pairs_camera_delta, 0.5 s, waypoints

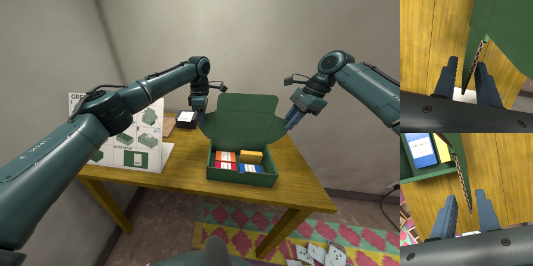R 329 -34 500, -26 76 59, 15 -57 80, 26. L 10 -46 554, 7 82 57, -15 57 -81, 24. Base. Camera 1233, 0 -81 -58

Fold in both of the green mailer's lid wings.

R: position x=-5 y=+0 z=+1 rotation rx=+0.3 ry=+0.6 rz=+0.5 grip=-24 | L: position x=-1 y=+1 z=-2 rotation rx=+0.0 ry=-1.0 rz=-0.8 grip=-12 | base forward=+0 left=+0 turn_left=+0.0
